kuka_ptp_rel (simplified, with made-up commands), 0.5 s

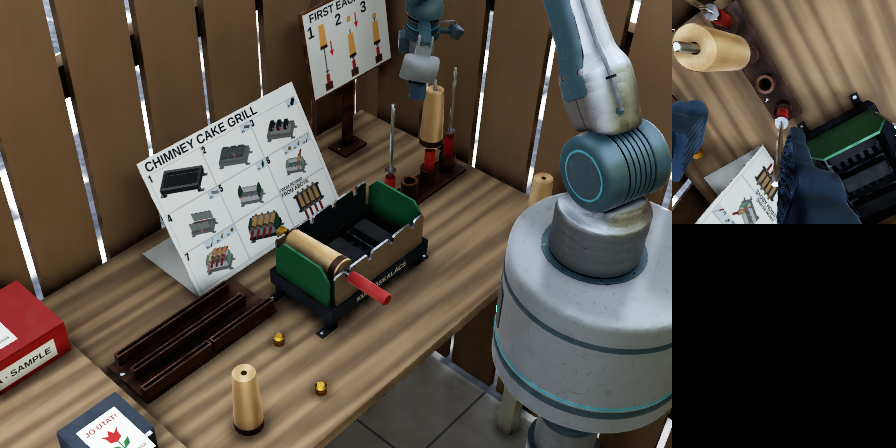R joints 39 33 104 0 43 -60, 454 -346 315, 1 -2 -100, -36 93 -2, 56. Torso joints 318. Base. Camera -3 1202 1325, 29 -70 -65, -92 -38 0

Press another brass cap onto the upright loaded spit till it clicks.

PTP_REL {A1 -12.36, A2 -3.22, A3 7.98, A4 0.18, A5 -4.83, A6 32.71}
